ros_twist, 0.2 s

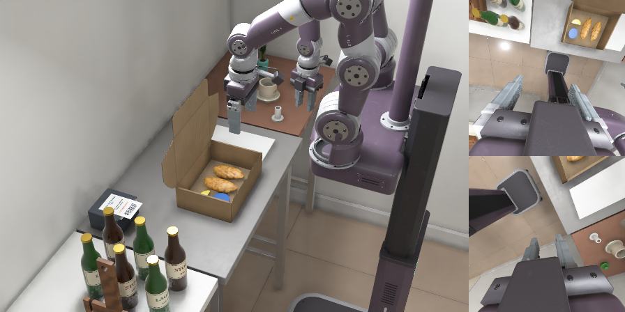R 259 -211 273, 0 0 -100, 95 -30 0, 35. L 299 222 498, 0 -1 -100, 0 -100 1, 94. Base. Camera -203 1431 1443, 31 -71 -63, -92 -40 0

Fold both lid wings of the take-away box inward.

right_twist: {linear: {x: 0.037, y: 0.000, z: 0.003}, angular: {x: 0.00, y: -0.01, z: 0.04}}
right_gripper: {position: 0.035}
left_twist: {linear: {x: 0.051, y: -0.005, z: -0.032}, angular: {x: 0.00, y: -0.01, z: -0.26}}
left_gripper: {position: 0.054}
cmd_vel: {linear: {x: 0.000, y: 0.000}, angular: {z: 0.00}}
